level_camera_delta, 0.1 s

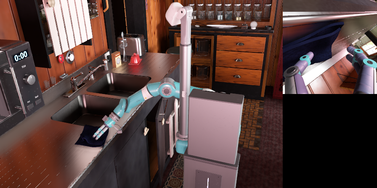R -306 890 1287, -71 57 -41, 7 -53 -84, 69, tips 0 -42 123, 10 41 123, -10 41 123. Camera 1839, -3 45 89, 100 7 0

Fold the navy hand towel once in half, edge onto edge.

R500501498499500499503t500498499i500501500m500501500
